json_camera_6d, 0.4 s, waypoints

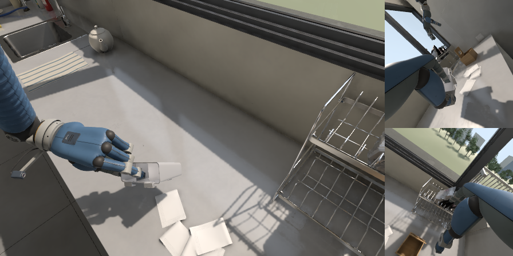R 261 60 160, 7 67 74, 73 -54 42, 154, tips 26 -17 196, 37 167 199, 7 168 200, -22 168 194. L -180 132 654, 64 49 59, -73 15 67, 26, tips 27 -40 198, 28 -110 200, 11 -72 101, -19 -69 91. Camera 1523, -7 -67 -74
{"right": {"position": [0.261, 0.060, 0.160], "rotation": [-0.682, -0.508, 0.526, 0.728, -0.542, 0.421], "gripper": 0.154, "thumb": [0.026, -0.017, 0.196], "index": [0.037, 0.167, 0.199], "middle": [0.007, 0.168, 0.200], "ring": [-0.022, 0.168, 0.194]}, "left": {"position": [-0.180, 0.132, 0.654], "rotation": [-0.236, 0.861, -0.451, -0.729, 0.150, 0.668], "gripper": 0.026, "thumb": [0.027, -0.040, 0.198], "index": [0.028, -0.110, 0.200], "middle": [0.011, -0.072, 0.101], "ring": [-0.019, -0.069, 0.091]}}

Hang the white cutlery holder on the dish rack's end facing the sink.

{"right": {"position": [0.261, 0.060, 0.159], "rotation": [-0.682, -0.509, 0.525, 0.728, -0.543, 0.420], "gripper": 0.154, "thumb": [0.026, -0.017, 0.196], "index": [0.037, 0.167, 0.199], "middle": [0.007, 0.168, 0.200], "ring": [-0.022, 0.168, 0.194]}, "left": {"position": [-0.178, 0.140, 0.633], "rotation": [0.062, 0.637, -0.769, -0.816, 0.475, 0.328], "gripper": 0.010, "thumb": [0.027, -0.047, 0.196], "index": [0.028, -0.104, 0.198], "middle": [0.011, -0.072, 0.101], "ring": [-0.019, -0.069, 0.091]}}
